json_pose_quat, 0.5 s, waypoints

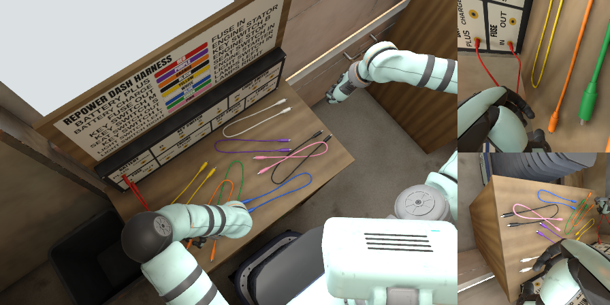R 458 -368 166, 56 -31 -77, -22 84 -50, 11, tips 14 23 90, 15 56 91, 5 37 62. L 367 212 30, -29 54 -79, -88 -47 0, 10, tips 14 -23 90, 14 -56 91, 5 -36 62. Base. Camera 242 160 1075, 25 -18 -95, -60 -80 0
{"right": {"position": [0.458, -0.368, 0.166], "rotation": [0.264, -0.179, 0.922, -0.218], "gripper": 0.011, "thumb": [0.014, 0.023, 0.090], "index": [0.015, 0.056, 0.091], "middle": [0.005, 0.037, 0.062]}, "left": {"position": [0.367, 0.212, 0.030], "rotation": [0.165, -0.813, 0.485, 0.275], "gripper": 0.010, "thumb": [0.014, -0.023, 0.090], "index": [0.014, -0.056, 0.091], "middle": [0.005, -0.036, 0.062]}, "base": [0.000, 0.000, 0.000]}

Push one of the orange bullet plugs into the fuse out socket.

{"right": {"gripper": 0.010, "middle": [0.005, 0.037, 0.063]}, "left": {"position": [0.370, 0.210, 0.000], "rotation": [0.168, -0.818, 0.479, 0.270], "gripper": 0.011, "thumb": [0.015, -0.023, 0.090]}}
